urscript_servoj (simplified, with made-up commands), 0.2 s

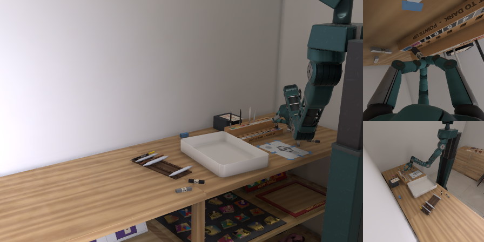R joints 34 27 96 -15 -97 -57, 567 -305 99, 76 -13 -63, 59 53 61, 2, tips 0 -2 146, 12 7 152, -12 7 152. Torso joints 631. Base. Camera -879 1284 747, 79 -54 -30, -56 -83 0
servoj([0.5939, 0.4695, 1.6687, -0.2542, -1.6908, -0.9970])
rq_move(251)
set_thumb([0.000, -0.002, 0.146])
set_index([0.012, 0.007, 0.152])
set_middle([-0.012, 0.007, 0.152])
set_torso([0.631])
set_base([0.000, 0.000, 0.0000])

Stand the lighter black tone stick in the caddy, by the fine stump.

servoj([0.5770, 0.6102, 1.5140, -0.0793, -1.8487, -0.7615])
rq_move(255)
set_thumb([0.000, -0.001, 0.146])
set_index([-0.009, -0.003, 0.139])
set_middle([0.009, -0.003, 0.139])
